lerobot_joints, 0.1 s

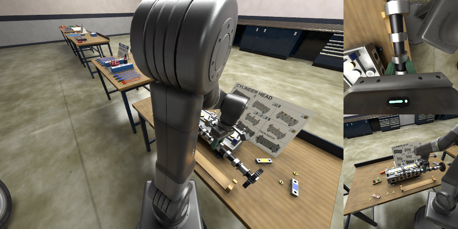R joints 37 11 111 2 65 -67, 255 -220 209, -7 9 -99, -49 86 12, 25. Torso joints 453. Base. Camera -86 -3 703, 75 -1 -66, -2 -100 0
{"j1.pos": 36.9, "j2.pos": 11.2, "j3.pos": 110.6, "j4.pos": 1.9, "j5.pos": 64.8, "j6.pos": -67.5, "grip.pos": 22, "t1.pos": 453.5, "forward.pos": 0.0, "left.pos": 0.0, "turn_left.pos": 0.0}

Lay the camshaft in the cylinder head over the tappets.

{"j1.pos": 34.2, "j2.pos": 10.8, "j3.pos": 104.8, "j4.pos": 2.1, "j5.pos": 70.4, "j6.pos": -47.6, "grip.pos": 0, "t1.pos": 453.9, "forward.pos": -0.1, "left.pos": 0.0, "turn_left.pos": 0.0}
